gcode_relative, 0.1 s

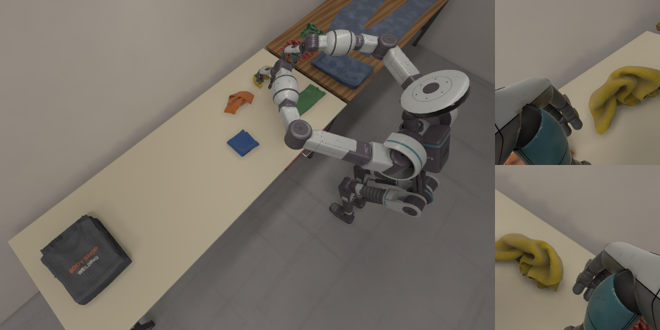R 972 -112 913, 2 0 -100, 100 0 2, 51, tips 21 22 153, 30 93 154, 6 94 154. L 970 126 910, 2 0 -100, -100 0 -2, 50, tips 21 -22 153, 30 -93 155, 6 -93 155. Base. Camera 270 1105 2178, 27 -33 -90, -74 -68 2

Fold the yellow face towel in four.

T1 G91 G1 X0.3 Y0.0 Z-0.4 A0.0 B0.0 C0.0 S50.7
T2 G91 G1 X0.8 Y-0.4 Z-0.8
